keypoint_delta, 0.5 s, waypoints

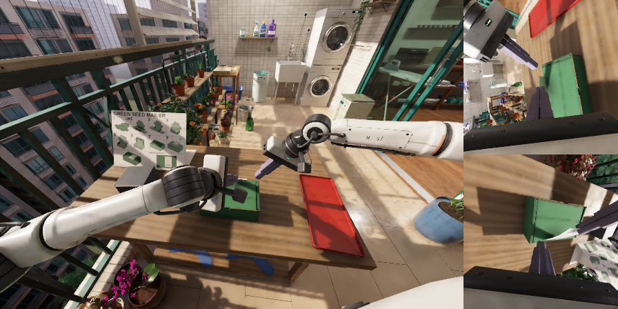R 100 414 405, -44 87 22, -88 -47 10, 0. L 6 380 354, 34 65 68, -8 74 -67, 0. Base. Head -18 38. Camera 1364, 0 62 79, 100 0 0

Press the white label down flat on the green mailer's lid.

R500499500 L496532478502496502502503496 B500500500 E501500
